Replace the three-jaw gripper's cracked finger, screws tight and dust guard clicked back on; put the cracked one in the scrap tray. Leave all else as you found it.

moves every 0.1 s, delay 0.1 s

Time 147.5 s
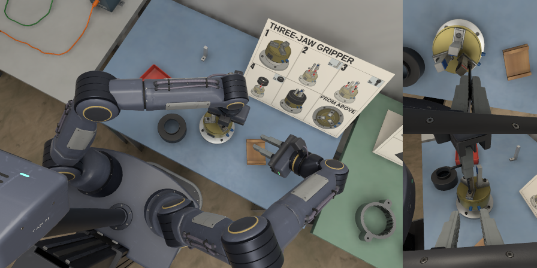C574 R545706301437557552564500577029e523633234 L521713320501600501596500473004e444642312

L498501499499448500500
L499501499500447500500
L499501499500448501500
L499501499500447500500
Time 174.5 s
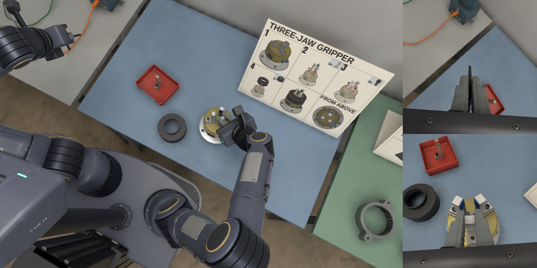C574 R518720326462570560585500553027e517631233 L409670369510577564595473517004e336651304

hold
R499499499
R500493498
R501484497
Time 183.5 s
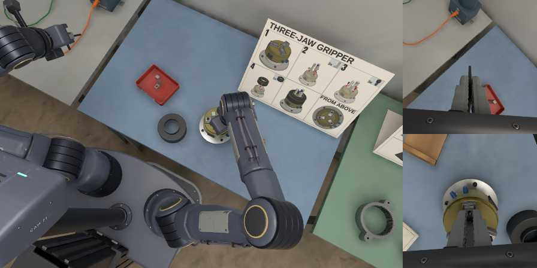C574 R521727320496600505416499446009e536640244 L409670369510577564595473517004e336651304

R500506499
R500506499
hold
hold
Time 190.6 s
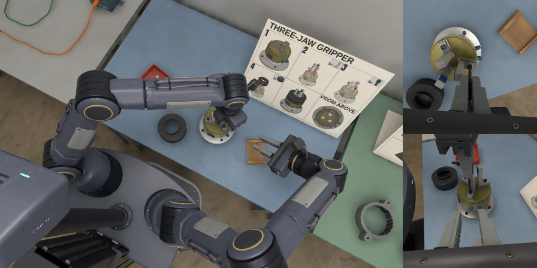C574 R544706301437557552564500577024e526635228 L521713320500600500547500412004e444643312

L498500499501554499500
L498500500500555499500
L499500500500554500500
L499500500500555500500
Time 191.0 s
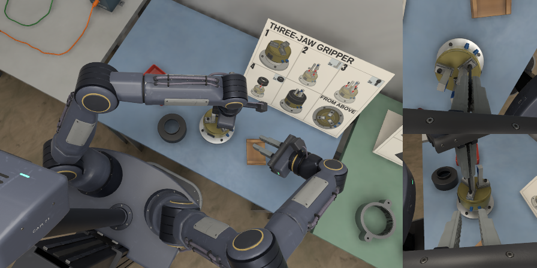C574 R544706301437557552564500577024e526635228 L521713320501600500469500405004e443644318

L499500500501555500500
L498500500501555500500
L498500500500554500500
L498500500500555500500
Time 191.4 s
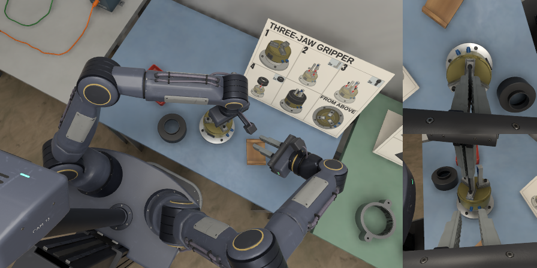C574 R544706301437557552564500577024e526635228 L521713320500600500409500458004e443647323

L498500500500555500500
L499500500501554500500
L499500500500553500500
L499500500500554499500
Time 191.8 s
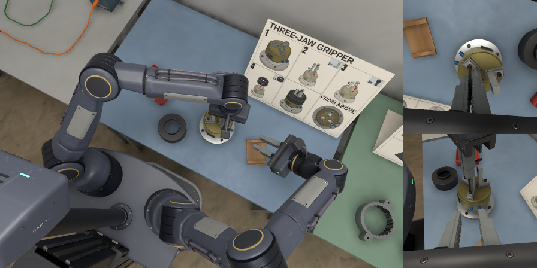C574 R544706301437557552564500577024e526635228 L521714320500600500408500538004e443650328

L498500500500555499500
L499500500501555499500
L499500500500549500500
L499498500500532500500
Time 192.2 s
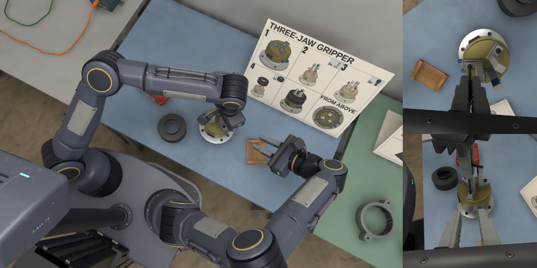C574 R544706301437557552564500577024e526635228 L521714320500600500472500596004e444654333

L499497500
L498495499
L498494499501497499500
L499496499501478500500
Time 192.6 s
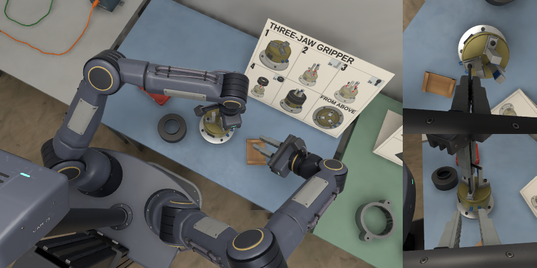C574 R544706301437557552564500577024e526635228 L521712320500600500480500598004e443653333

L499499500500457500500
L499499500500448500500
L498499499500445500500
L498499499500445500500
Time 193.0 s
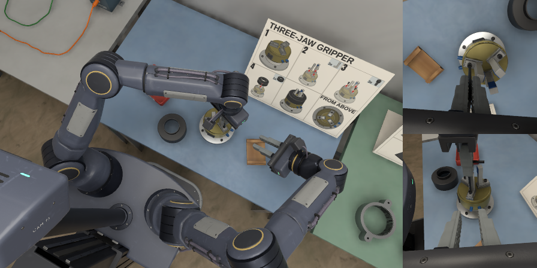C574 R544706301437557552564500577024e526635228 L521712321500600500420500560004e443650329

L498499499500446500500
L499499500500445499500
L499499499500446500500e500496493
L498499499500447500500
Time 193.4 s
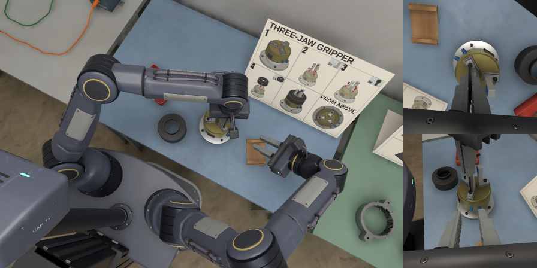C574 R544706301437557552564500577024e526635228 L521712321500600500400500494004e443648325

L499500500500445500500
L499499500500445500500
L498499499500445500500
L498499499500446500500
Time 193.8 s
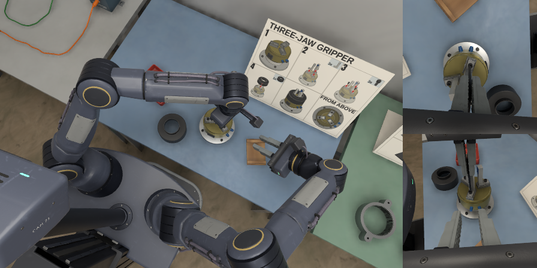C574 R544706301437557552564500577024e526635228 L521712321500600500437500422004e443646321

L498499500500447500500
L499499500500446500500
L499499499500446499500
L499499499500446499500
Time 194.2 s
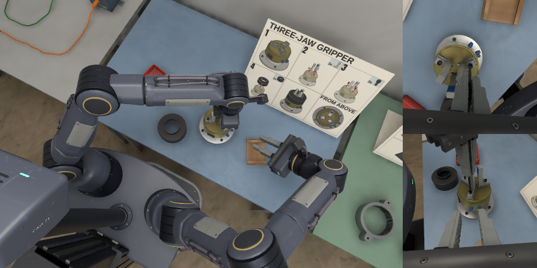C574 R544706301437557552564500577024e526635228 L521712320500600500513500401004e444643316

L498499499499447500500
L498499500499446500500
L499499500500445500500
L499499499500445500500
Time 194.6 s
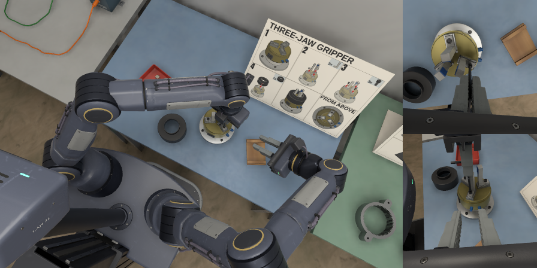C574 R544706301437557552564500577024e526635228 L521712321500600500587500450004e444642309

L498499499500446500500
L498500500500446500500
L498500500500445500500
L499499500500446500500
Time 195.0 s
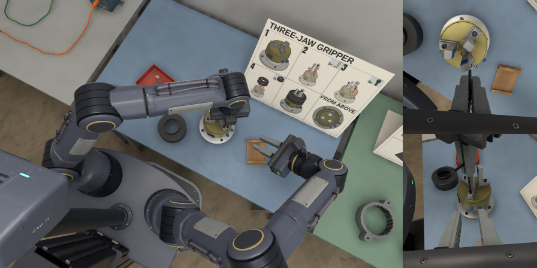C574 R544706301437557552564500577024e526635228 L521712320500600500596500529004e445641303

L499499499500449500500
L498499499500469500500
L498499500
L498499500500498500500
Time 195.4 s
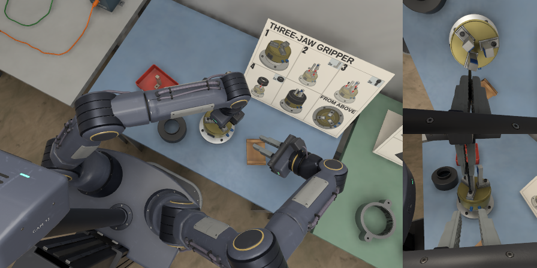C574 R544706301437557552564500577024e526635228 L521712320500600500571500570004e446641300

hold
hold
L499500499
L499501500
L499503500
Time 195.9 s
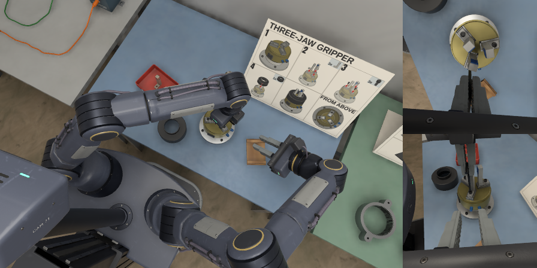C574 R544706301437557552564500577024e526635228 L521712320500600500571500571004e446641300

L498504500
L498503499
hold
hold
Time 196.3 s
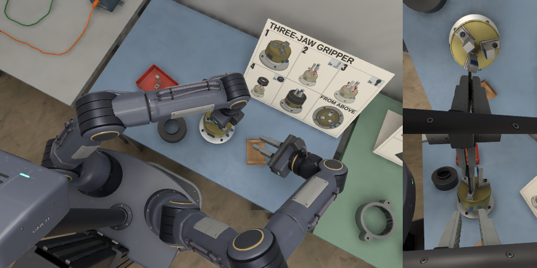C574 R544706301437557552564500577024e526635228 L521714320500600500571500571004e446641300

L499500500500523500500
L499500500500545500500
L499500500500554500500
L499500500500554499500
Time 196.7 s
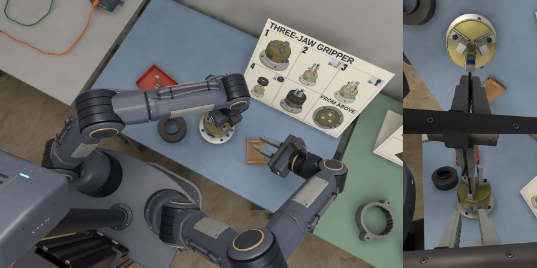C574 R544706301437557552564500577024e526635228 L521714320500600500590500544004e446641302

L499500500500555499500
L499500500500555500500
L499500500501553500500
L499500500501555500500
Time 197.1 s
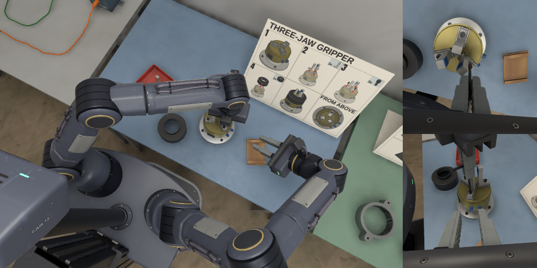C574 R544706301437557552564500577024e526635228 L521714320500600500594500465004e445642308

L498500500500555499500
L499500500500555500500
L499500500500555500500
L499500500500554500500
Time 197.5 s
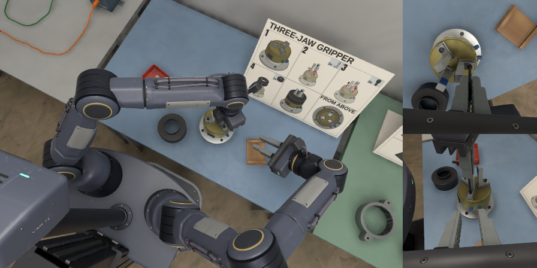C574 R544706301437557552564500577024e526635228 L521714320500600500528500404004e444643315

L498500500500553499500
L498500500501555499500
L499500500501554500500
L499500500500554500500
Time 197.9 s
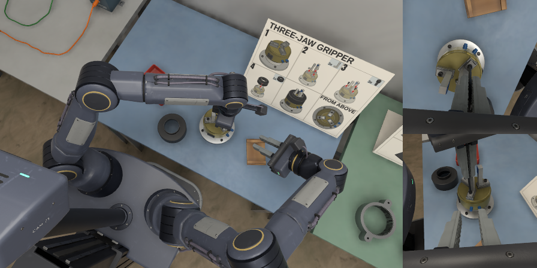C574 R544706301437557552564500577024e526635228 L521714320501600500458500409004e443645319

L499500500500555500500
L498500500501555499500
L498500500501554500500
L499500500500555500500
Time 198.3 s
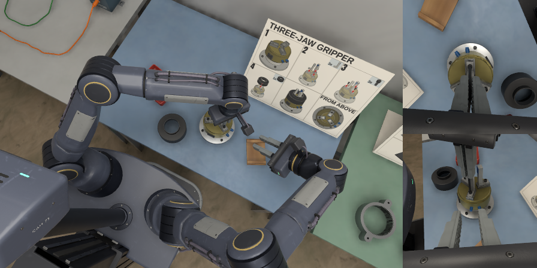C574 R544706301437557552564500577024e526635228 L521714320500600500405500468004e443647324

L499500500500555500500
L499500500500554499500
L499500500501555499500
L499500500501554500500
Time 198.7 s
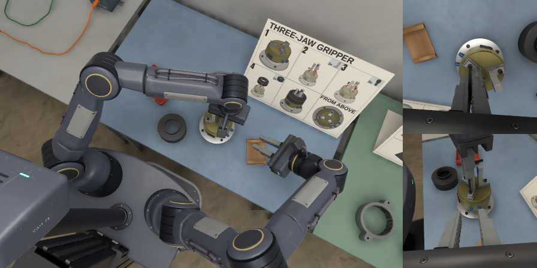C574 R544706301437557552564500577024e526635228 L521714320500600500412500547004e443650329

L499500500500554500500
L499500500500551499500
L498499500500532499500
L499497500
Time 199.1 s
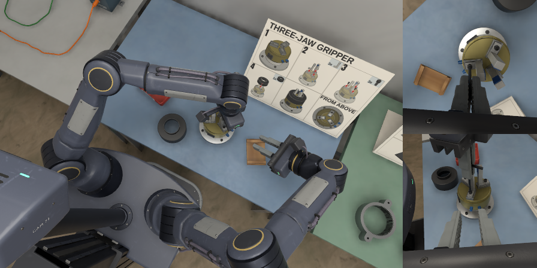C574 R544706301437557552564500577024e526635228 L521714320500600500473500596004e444654333

L499495500500502500500
L499494500501497500500
L498496499501477500500
L498498499500457500500e500496495
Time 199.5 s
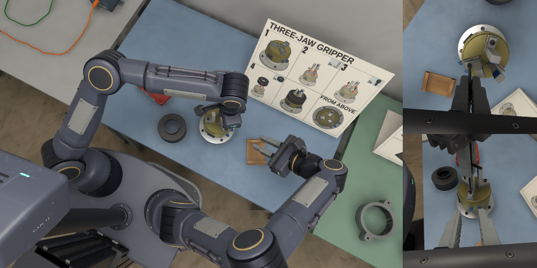C574 R544706301437557552564500577024e526635228 L521712321500600500480500598004e444654333

L499499499500448499500
L499499499500446500500
L498499499500446500500
L498499500500446500500
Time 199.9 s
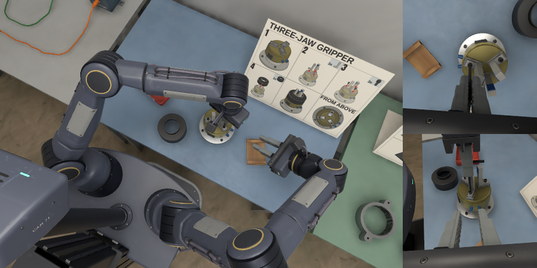C574 R544706301437557552564500577024e526635228 L521712320500600500420500560004e443651330

L498499500500446500500
L499499499500446500500
L499499499500445500500
L499499499500445500500
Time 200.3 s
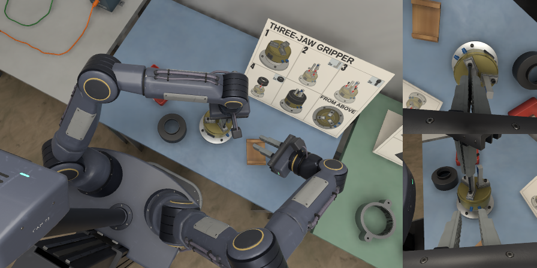C574 R544706301437557552564500577024e526635228 L521712320500600500404500473004e443647324

L498499500500447500500
L498499500500446500500
L498500500500445500500
L499500499500445500500
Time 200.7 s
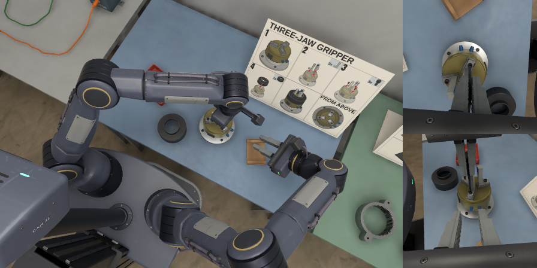C574 R544706301437557552564500577024e526635228 L521712321500600500444500417004e443645320

L499499499500446500500
L499499500500446500500
L498499500500446499500
L498499499500446499500
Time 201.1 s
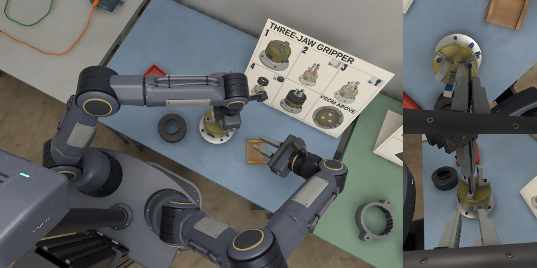C574 R544706301437557552564500577024e526635228 L521712321500600500523500403004e444643315

L498499499500445500500
L499499500500446500500
L499499500500445500500
L498499499500447500500
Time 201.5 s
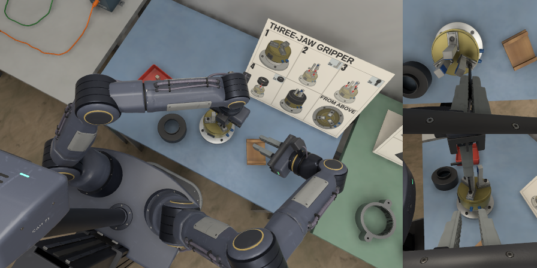C574 R544706301437557552564500577024e526635228 L521712321500600500591500459004e445641308

L498499499500445500500
L499500499500446500500
L499500500500446499500
L498499500500450499500
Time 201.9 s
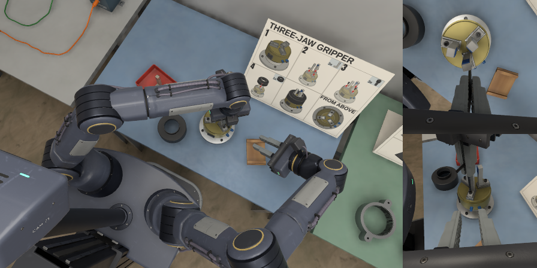C574 R544706301437557552564500577024e526635228 L521712320500600500596500530004e446641303

L498498500500468500500
hold
hold
hold
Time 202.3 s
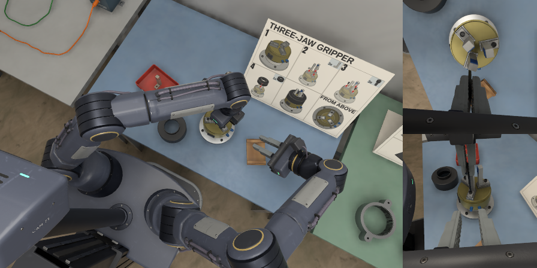C574 R544706301437557552564500577024e526635228 L521712320500600500571500571004e446641300

L498500499
L498501499
L498503499
L499505500
L499503500
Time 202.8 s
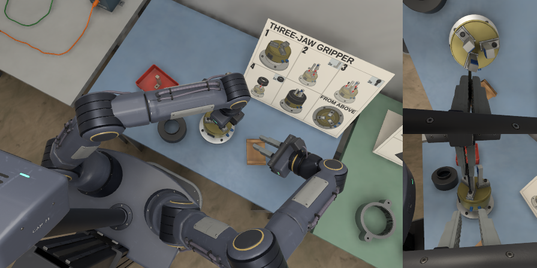C574 R544706301437557552564500577024e526635228 L521713320500600500571500570004e447641300

L498501500500499500500
hold
hold
L499500500500523500500
